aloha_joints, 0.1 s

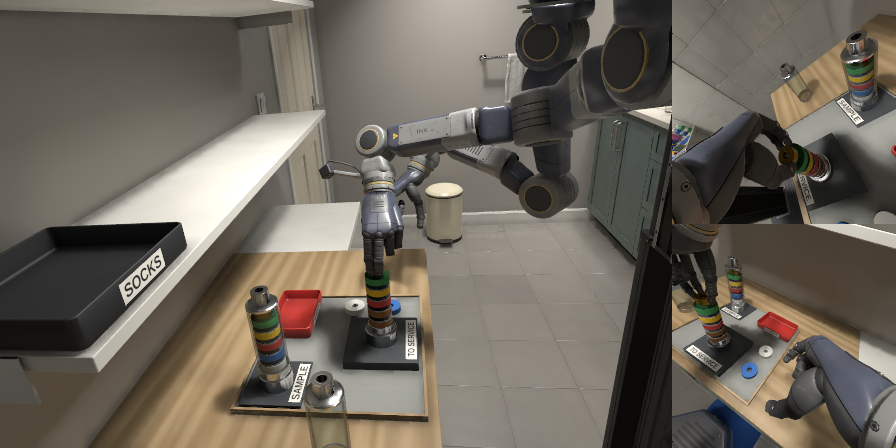R joints 37 0 4 103 43 -94 -38, 375 -267 180, -9 41 -91, 98 21 0, 44, tips 15 7 125, 16 87 126, 6 44 74, -10 40 66, -21 39 60. L joints -76 68 88 56 -104 -95 115, 425 -28 207, 1 0 -100, 8 -100 0, 24, tips 15 -27 124, 24 -65 125, 7 -67 125, -10 -43 56, -22 -41 51. Torso joints 756. Base. Camera 346 735 632, 18 -90 -40, -98 -15 -10
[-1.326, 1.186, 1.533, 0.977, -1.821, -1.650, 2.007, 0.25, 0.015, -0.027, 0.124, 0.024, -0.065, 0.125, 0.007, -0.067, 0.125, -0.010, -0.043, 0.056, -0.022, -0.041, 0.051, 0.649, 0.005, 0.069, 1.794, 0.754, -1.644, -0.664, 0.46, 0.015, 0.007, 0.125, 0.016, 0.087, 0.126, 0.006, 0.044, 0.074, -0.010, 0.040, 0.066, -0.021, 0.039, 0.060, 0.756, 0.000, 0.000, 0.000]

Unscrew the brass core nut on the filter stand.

[-1.121, 1.245, 1.575, 0.773, -1.748, -1.834, 2.440, 0.09, 0.017, -0.051, 0.116, 0.022, -0.053, 0.121, 0.006, -0.055, 0.120, -0.010, -0.043, 0.056, -0.021, -0.041, 0.051, 0.649, 0.004, 0.069, 1.794, 0.754, -1.643, -0.665, 0.46, 0.015, 0.007, 0.125, 0.016, 0.087, 0.126, 0.007, 0.044, 0.074, -0.010, 0.040, 0.066, -0.021, 0.039, 0.059, 0.756, 0.000, 0.000, 0.000]
